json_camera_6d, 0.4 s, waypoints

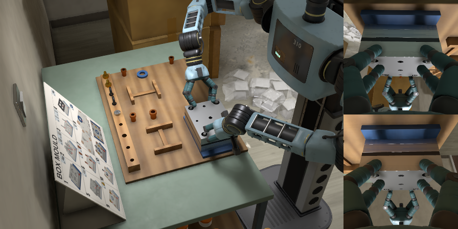R 111 -49 1424, 21 97 13, 96 -23 19, 55, tips 19 -36 131, 19 35 131, -19 36 131, -19 -36 131. L 160 60 1306, -14 21 97, -96 23 -19, 56, tips 19 37 131, 19 -36 131, -19 -36 131, -19 36 131. Base. Camera 1037, -4 -73 -68
{"right": {"position": [0.111, -0.049, 1.424], "rotation": [-0.213, -0.090, 0.973, 0.955, -0.228, 0.188], "gripper": 0.055, "thumb": [0.019, -0.036, 0.131], "index": [0.019, 0.035, 0.131], "middle": [-0.019, 0.036, 0.131], "ring": [-0.019, -0.036, 0.131]}, "left": {"position": [0.160, 0.060, 1.306], "rotation": [0.259, 0.951, -0.168, -0.956, 0.228, -0.186], "gripper": 0.056, "thumb": [0.019, 0.037, 0.131], "index": [0.019, -0.036, 0.131], "middle": [-0.019, -0.036, 0.131], "ring": [-0.019, 0.036, 0.131]}, "base": [0.000, 0.000, 0.000]}

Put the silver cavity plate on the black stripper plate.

{"right": {"position": [0.114, -0.047, 1.420], "rotation": [-0.215, -0.059, 0.975, 0.953, -0.232, 0.196], "gripper": 0.068, "thumb": [0.015, -0.040, 0.131], "index": [0.019, 0.044, 0.131], "middle": [-0.019, 0.038, 0.131], "ring": [-0.019, -0.038, 0.131]}, "left": {"position": [0.161, 0.056, 1.309], "rotation": [0.250, 0.958, -0.143, -0.958, 0.223, -0.183], "gripper": 0.059, "thumb": [0.015, 0.037, 0.131], "index": [0.019, -0.038, 0.132], "middle": [-0.019, -0.038, 0.131], "ring": [-0.019, 0.038, 0.131]}, "base": [0.000, 0.000, 0.000]}
